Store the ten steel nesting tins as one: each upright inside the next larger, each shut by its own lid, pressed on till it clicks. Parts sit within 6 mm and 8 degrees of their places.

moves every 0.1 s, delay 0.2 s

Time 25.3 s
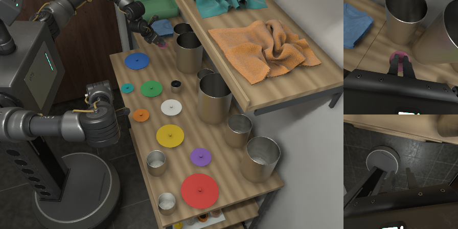C551 R433777436500600500566500425029e446681384 L486773597555576533552499415013e406695614

L512461454500515500500e515478489
L512475450500517500500
L512501448500517500500
L513524448500517500500
L512539451500517500500
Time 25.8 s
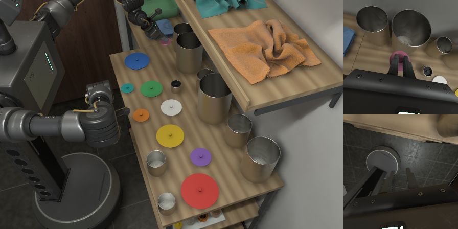C551 R433777436500600500567500425029e446681384 L491753576562576519529500404013e412685609

L512543452500516500500
L510545453499516500500
L510543455499515500500e522523484
L509539460499514499500e517521484
L508532467500512499500e515519486
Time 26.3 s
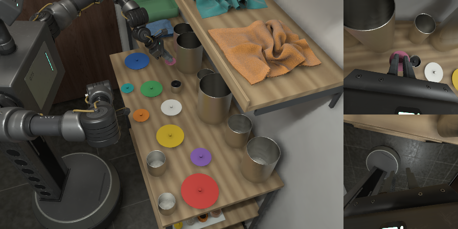C551 R433777436500600500567500425029e446681384 L497769552564577502502501400013e424693601

L505524477500508499500
L503516484500505500500
L501511492500503500500
L500507497
L500506500
